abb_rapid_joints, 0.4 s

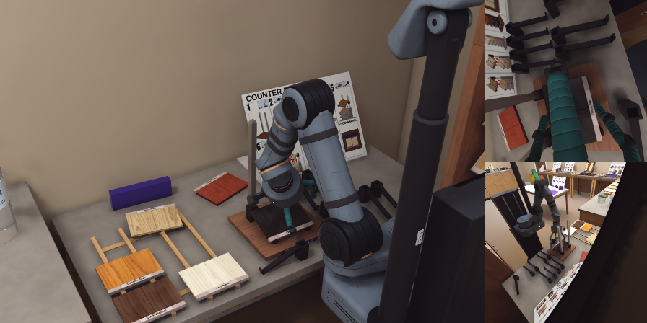R joints -77 74 27 133 -96 33 142, 459 32 71, 31 -46 -84, -89 -46 -8, 124. Torso joints 668. Base. Camera -569 798 1037, 73 -43 -53, -51 -86 0
MoveAbsJ [-76.9,73.9,26.9,133.4,-96.4,32.7,141.8], vmax, fine, tool0;
g_MoveTo 124.3;
Set_torso [667.7];
Set_base [0.0,0.0,0.0];

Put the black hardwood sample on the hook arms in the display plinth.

MoveAbsJ [-76.8,73.9,26.7,133.5,-96.3,32.5,141.7], vmax, fine, tool0;
g_MoveTo 128.0;
Set_base [0.0,0.1,0.0];
